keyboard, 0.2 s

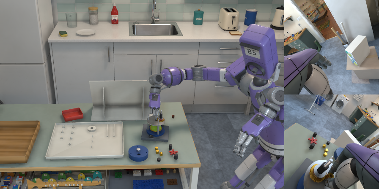R 99 1045 1700, 0 100 1, -10 1 -99, 2, tips 16 34 124, 16 58 125, 7 45 63, -10 43 55. L 413 772 1051, 0 100 0, 83 0 56, 96, tips 15 12 123, 21 -106 124, 4 -106 125, -13 -107 122. Base. Camera 1169, 1 47 88, 100 -2 0

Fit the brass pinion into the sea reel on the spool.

R> f5 x2
